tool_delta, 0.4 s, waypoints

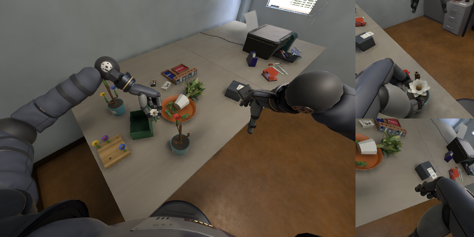R 236 355 290, 0 100 0, 12 0 99, 96, tips 15 -12 123, 21 106 124, 4 106 125, -13 107 122, -28 104 102. L -85 395 319, 20 84 -51, -93 -1 -37, 0, tips 15 -35 124, 16 -55 125, 7 -45 63, -10 -42 56, -22 -41 51. Base. Camera 683, 0 79 62, 100 0 0

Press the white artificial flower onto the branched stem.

R500500500 L512417507499500504501t501486495i502512495r499500500l501501501 B500500500
